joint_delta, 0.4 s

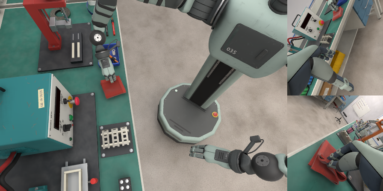R joints 120 49 -36 91 -62 -25 -87, 376 -421 38, 9 14 -99, 59 79 17, 0, tips 13 32 105, 21 42 106, 5 43 106, -8 35 48. L joints 127 30 28 114 3 -13 -83, 446 89 121, 0 -1 -100, -26 97 -1, 81, tips 13 10 103, 18 -89 104, 3 -89 105, -11 -90 102. Torso joints 734. Camera 637 -78 760, -35 -22 -91, -58 81 3

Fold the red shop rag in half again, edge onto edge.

R509494496499493486502500t507541474i493480489m497479485r500501499
